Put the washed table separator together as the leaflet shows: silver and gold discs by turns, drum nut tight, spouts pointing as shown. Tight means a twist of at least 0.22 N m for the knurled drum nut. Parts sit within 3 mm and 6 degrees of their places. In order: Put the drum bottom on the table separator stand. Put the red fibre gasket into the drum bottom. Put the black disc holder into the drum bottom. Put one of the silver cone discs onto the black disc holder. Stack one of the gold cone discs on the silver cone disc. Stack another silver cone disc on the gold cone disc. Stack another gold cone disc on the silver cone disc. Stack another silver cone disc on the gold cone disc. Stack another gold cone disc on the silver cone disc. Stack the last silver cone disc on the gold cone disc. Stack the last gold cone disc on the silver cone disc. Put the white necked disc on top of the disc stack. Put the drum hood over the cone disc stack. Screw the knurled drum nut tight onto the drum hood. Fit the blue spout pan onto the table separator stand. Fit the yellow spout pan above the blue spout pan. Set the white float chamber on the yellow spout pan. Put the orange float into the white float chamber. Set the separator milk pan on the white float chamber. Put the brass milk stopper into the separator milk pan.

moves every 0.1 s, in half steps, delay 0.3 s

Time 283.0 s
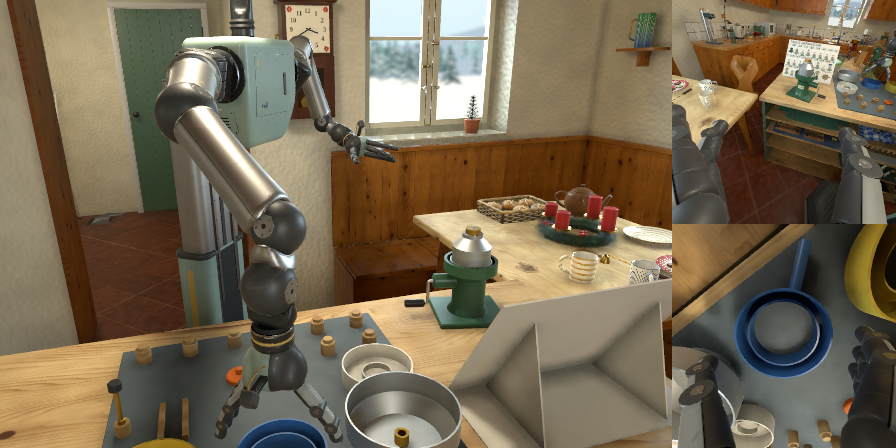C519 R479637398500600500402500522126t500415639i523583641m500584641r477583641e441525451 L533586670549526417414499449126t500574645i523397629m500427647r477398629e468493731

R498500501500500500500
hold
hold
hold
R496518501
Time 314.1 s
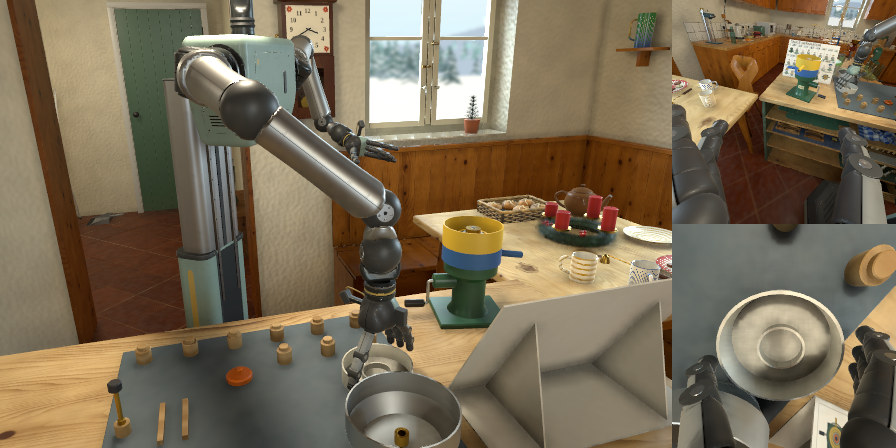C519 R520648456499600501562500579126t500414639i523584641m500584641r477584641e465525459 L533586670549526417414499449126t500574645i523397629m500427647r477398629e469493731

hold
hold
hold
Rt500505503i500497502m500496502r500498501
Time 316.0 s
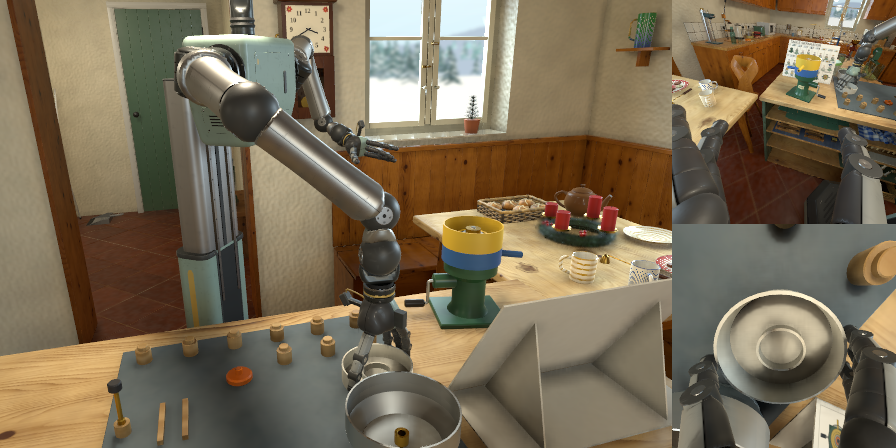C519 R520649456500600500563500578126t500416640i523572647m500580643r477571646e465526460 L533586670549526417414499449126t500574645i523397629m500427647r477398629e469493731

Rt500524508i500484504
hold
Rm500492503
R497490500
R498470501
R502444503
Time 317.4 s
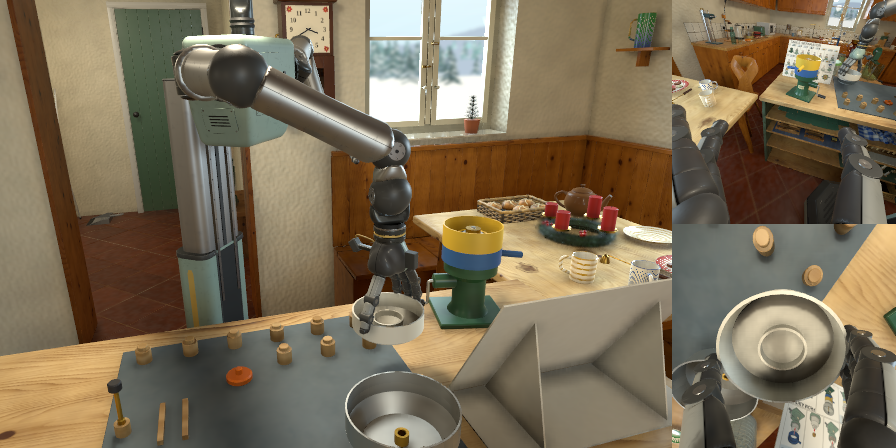C519 R527620463500600500563500578126t500419642i523571647m500575645r477571647e462511457 L533586670549526417414499449126t500574645i523397629m500427647r477398629e469493731

R550430558e550462535
R552434561e549466538
R555438564e554472544
R560444567t500523508i500484504r500485504e557460554
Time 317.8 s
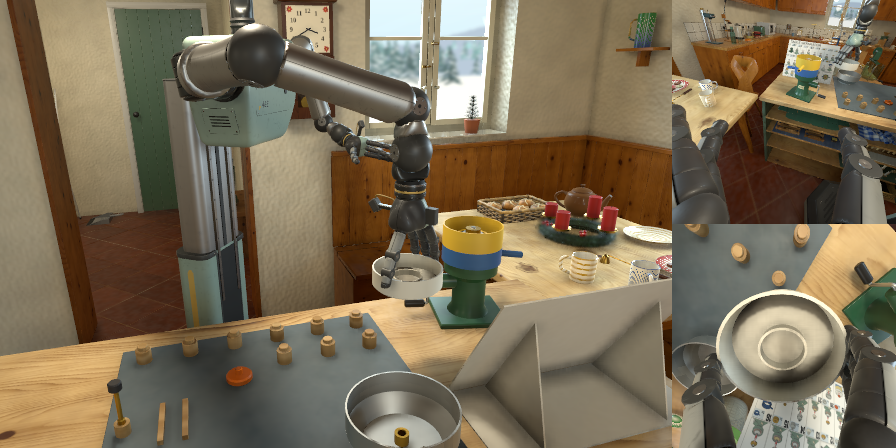C519 R538603475500600500563500578126t500419642i523571647m500575645r477571647e469503461 L533586670549526417414499449126t500574645i523397629m500427647r477398629e468493731

R560452567e561464562
R562458571500500497500e560478565
R563468575e563480575
R566478575e565482587
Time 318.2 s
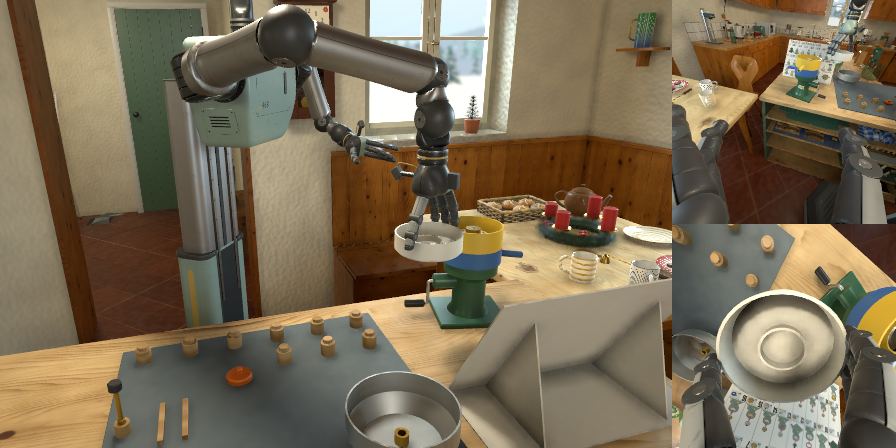C519 R551591490500600500562500578126t500419642i523571647m500575645r477571647e481496471 L533586670549526417414499449126t500574645i523397629m500427647r477398629e468493731

R568486574e564496592
R566496575e561514595
R565504574e557522603
R556510566
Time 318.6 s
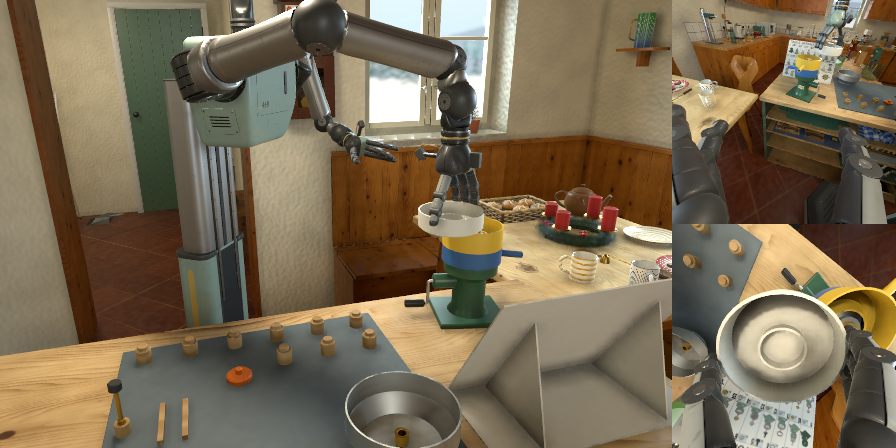C519 R566585506501600500562499578126t500419642i523571647m500575645r477571647e494490487 L533586671549526417414499449126t500574645i523397629m500427647r477398629e468493731

R544510550
R524508532
R512502516
R504500505
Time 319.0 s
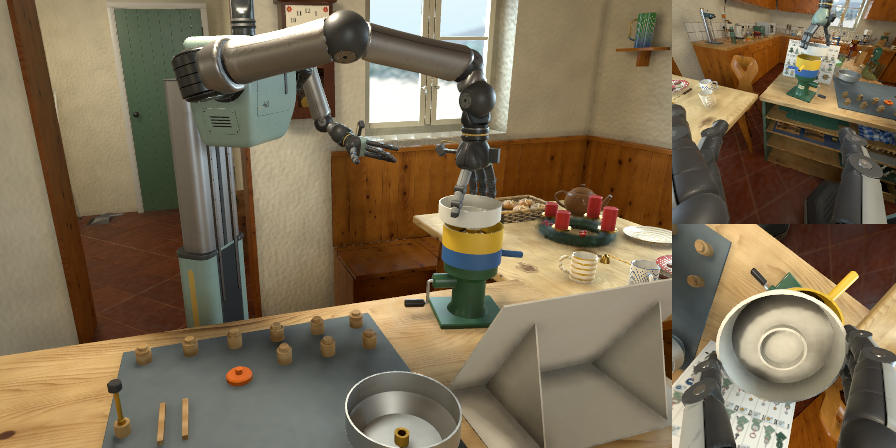C519 R578586520501600500562499578126t500419642i523571647m500575645r477571647e506494508 L534586671549526417414499449126t500574645i523397629m500427647r477398629e468493731

hold
hold
Rt500522508i500483504m500493503r500484504
hold
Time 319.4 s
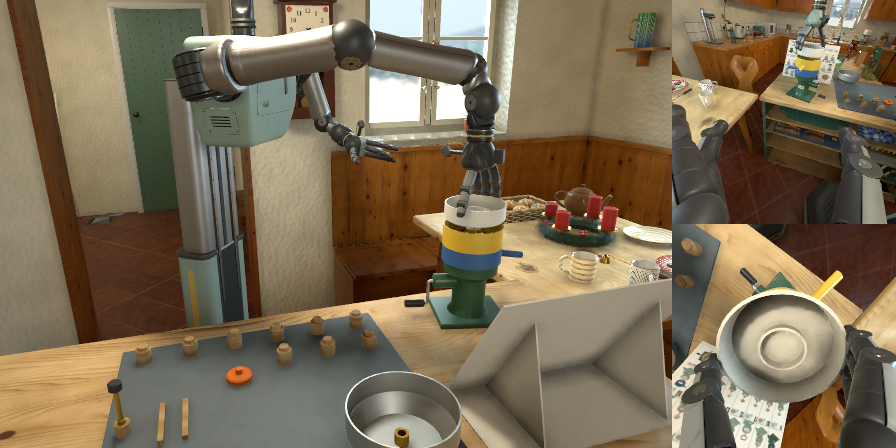C519 R583588525501600500562499578126t500419642i523571647m500575645r477571647e509498516 L533586670549526417414499449126t500574645i523397629m500427647r477398629e468493731

hold
hold
R492498496
hold
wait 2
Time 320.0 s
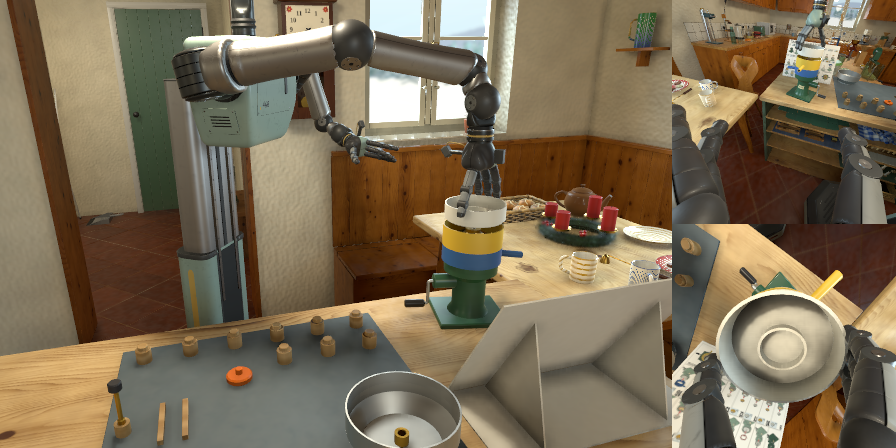C519 R583588525501600500562499578126t500419642i523570647m500575645r477571647e509498516 L533586671549526417414499449126t500574645i523397629m500427647r477398629e468493731

hold
hold
hold
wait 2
R494512499t500521507m500494502r500484504
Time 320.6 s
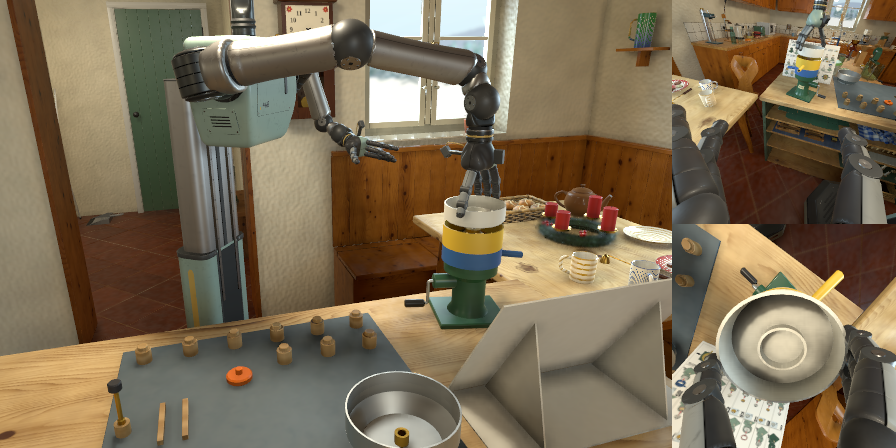C519 R583588525501600500562499578126t500419642i523570647m500575645r477570647e509498516 L533586671549526417414499449126t500574645i523397629m500427647r477398629e468493731

R494524499497500500500
R494522499
R497512500
R496504498
hold
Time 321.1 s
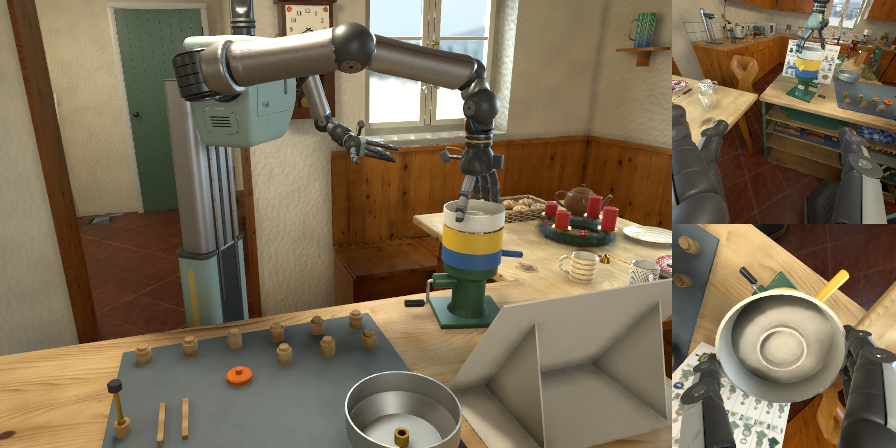C519 R583591525501600499562500578126t500419642i523570647m500575645r477570647e509499516 L533586671549526417414499449126t500574645i523397629m500427647r477398629e468493731

hold
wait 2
R497498500
hold
hold
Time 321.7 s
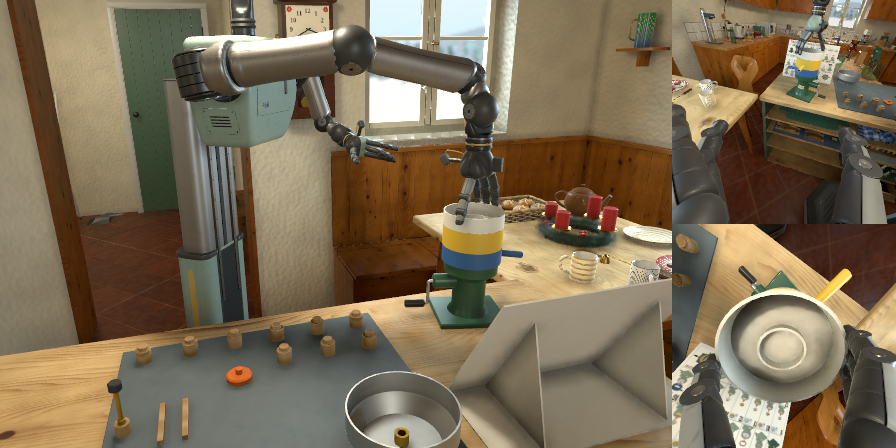C519 R583592525501600499562500578126t500418641i523570647m500575645r477570647e509500516 L533586671549526417414499449126t500574645i523397629m500427647r477398629e468493731

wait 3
R496498501500500500500t500511505i500492502m500498501r500492502
Rt500501500i500500501m500500501r500500501
R496498498t500499500i500501500m500501500r500501500
R496494498
R496480498t500499500i500500501m500501500r500500501
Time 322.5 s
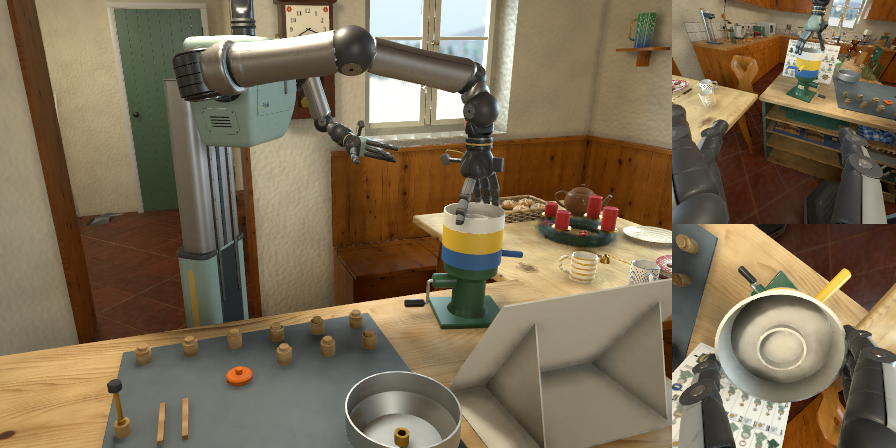C519 R583592525501600499562500578126t500418641i523570647m500575645r477570647e509501517 L533586671549526417414499449126t500574645i523397629m500427647r477398629e468493731

R494462499i500501500r500501500
R494442499t500497498i500505498m500504498r500505498
R494432499t500497497i500509495m500506496r500509495
R494442499i500510494m500507495r500510494
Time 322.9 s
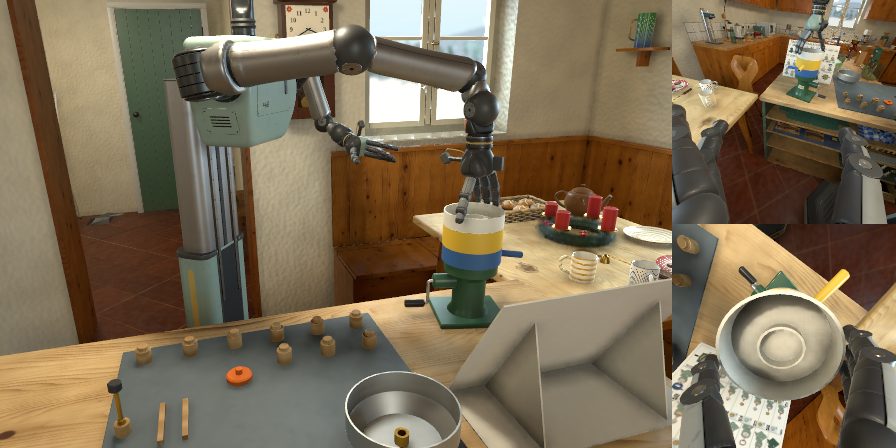C519 R583591525501600499562500578126t500416641i523572647m500576645r477572647e509500517 L534586671549526417414499449126t500574645i523397629m500427647r477398629e468493731

R494456499t500499499i500508495m500505497r500508495
R494476499
R496486498i500502499e499490508
Rt500501501e501494512
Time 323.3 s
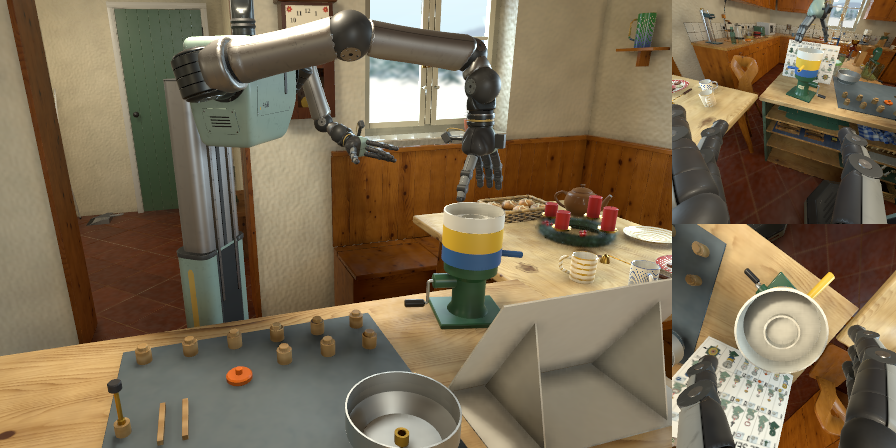C519 R583579525501600499562500578126t500414639i523578644m500581643r477578645e508493517 L533586671549526417414499449126t500574645i523397629m500427647r477398629e468493731

Rm500499500
hold
hold
B501501497
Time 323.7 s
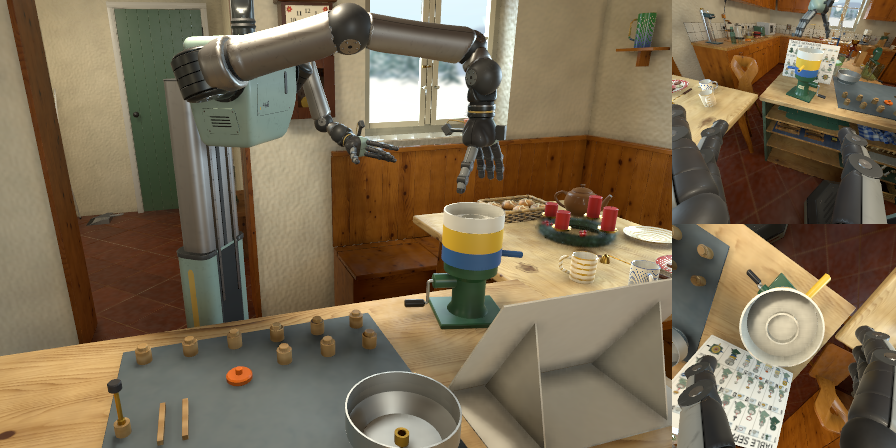C519 R583575525501600499562500578126t500413638i523584641m500585641r477584641e508490518 L534586671549526417414499449126t500574645i523397629m500427647r477398629e468493731

B504506488
B509513475
B515519462
B520524451
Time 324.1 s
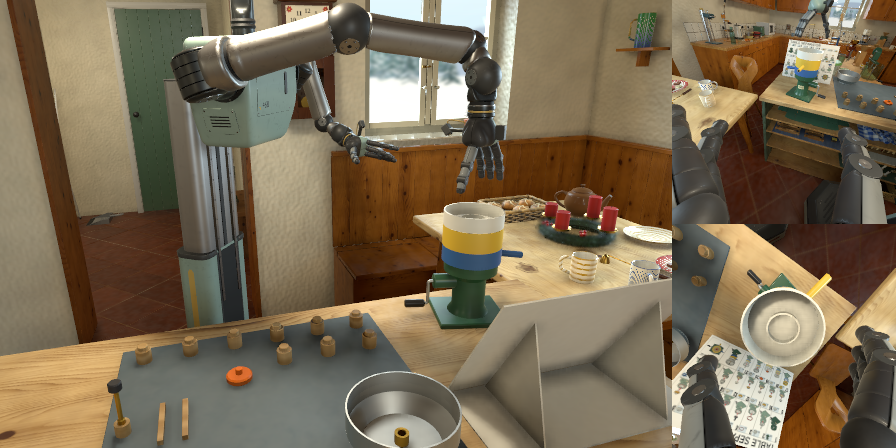C519 R582575524501600499563500578126t500414639i523584641m500584641r477584641e508490518 L534586670549526417414499449126t500574645i523397629m500427647r477398629e469493731

B524529442
B526532435
B529535429
B530536426
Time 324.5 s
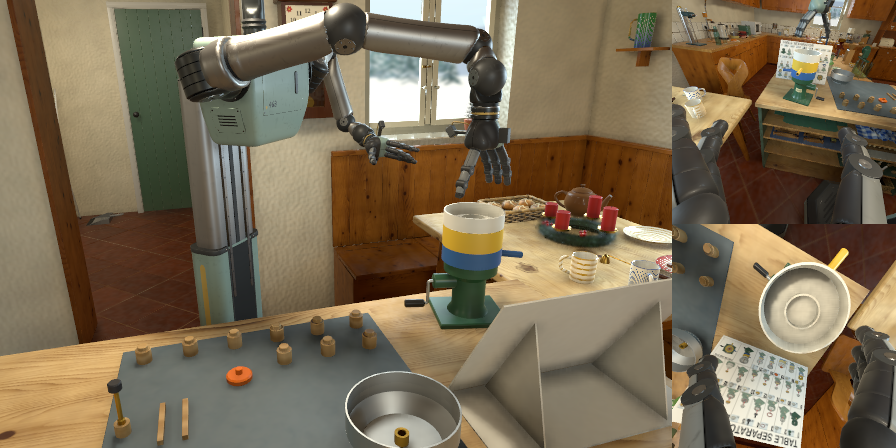C519 R582575511501600499572501569126t500414639i523584641m500584641r477584641e507490516 L552586662538526411408499461126t500574645i523397629m500427647r477398629e492493731

B530536424
B530535426
B528533431
B525530438
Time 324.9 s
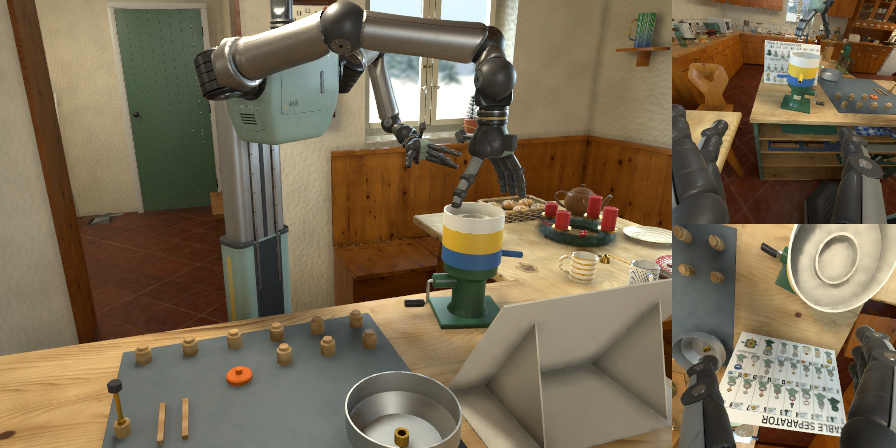C519 R579575492500600499584501554126t500414639i523584641m500584641r477584641e505490510 L578586646520526406402499479126t500574645i523397629m500427647r477398629e535493724

B522527445
B518522455
B512516468
B507509481
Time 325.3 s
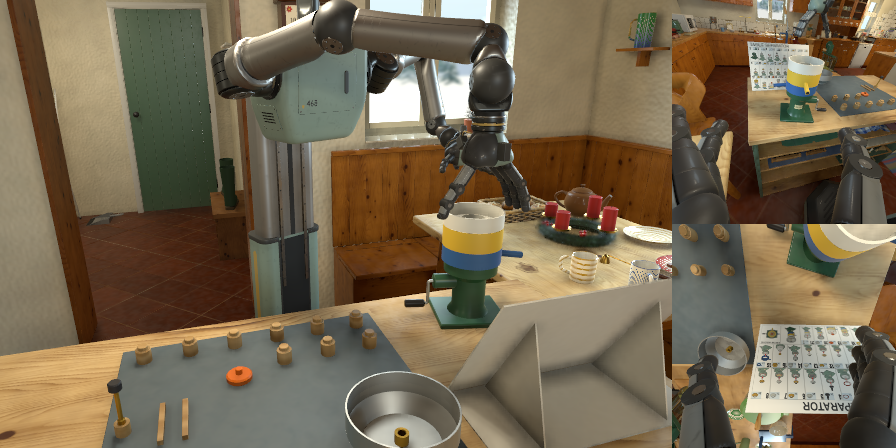C519 R569575470500600499594501534126t500414639i523584641m500584641r477584641e502490504 L604587619498526404400499502126t500574645i523397629m500427647r477398629e576493708

hold
hold
hold
hold
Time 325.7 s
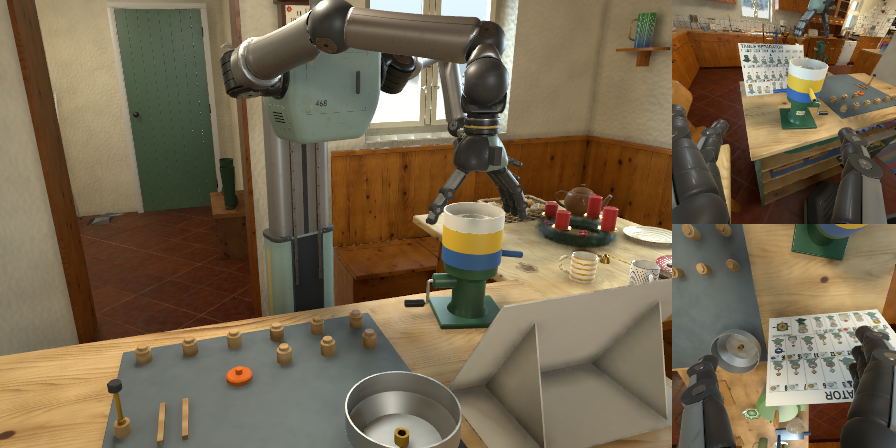C519 R565575462500600499597501526126t500414639i523584641m500584641r477584641e499490501 L612587608490526404401499510126t500574645i523397629m500427647r477398629e595493697

hold
hold
hold
hold
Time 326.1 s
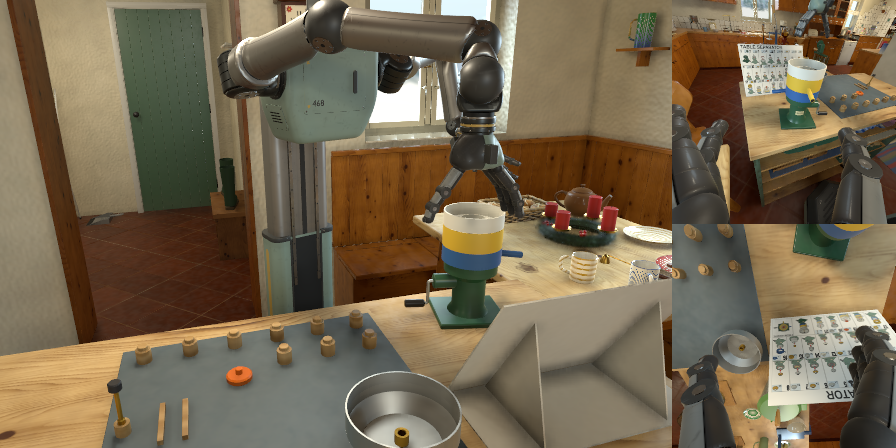C519 R563575462500600499597500526126t500414639i523584641m500584641r477584641e500490502 L611586609490526404401499510126t500574645i523397629m500427647r477398629e595493696

hold
R476494501t500505503i500498502m500498502r500497502
R457496500t500508505i500494504m500495504r500494504
R429512497500496500500t500511505i500491505m500491505r500491505 L497498500
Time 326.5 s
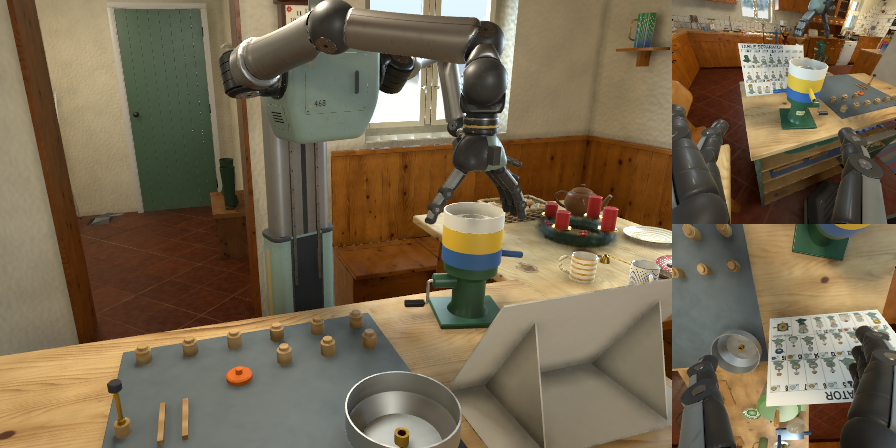C519 R564575462500600499597501526126t500414639i523584641m500584641r477584641e500490502 L611586609490526404401499510126t500574645i523397629m500427647r477398629e595493696

R409534497500492500500t500512504i500489505m500489505r500489505
R399546497500490500500t500510502i500488503m500488503r500488503
R399550497502488499500t500505501i500489501m500489501r500490501
R400552499502488499500t500501500i500490500m500490500r500490500e415512465
